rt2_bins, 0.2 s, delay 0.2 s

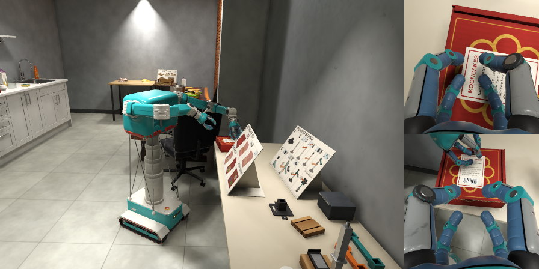R 501 68 182, 61 55 -57, 16 -79 -60, 41, tips 0 -27 123, 26 0 123, 0 27 123, -27 0 123. L 650 196 76, 46 -44 -77, -10 -89 45, 30, tips 0 22 123, 22 0 123, 0 -22 123, -22 0 124. Base. Camera 1246 -1497 700, -44 84 -32, 88 48 3

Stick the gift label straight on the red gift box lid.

0 128 128 128 128 128 128 172 128 128 128 128 128 128 128 128 128 128 128 128 132 121 128 128 128 128 183 128 128 128 128 128 128 128 128 128 129 128 127 128 128 128
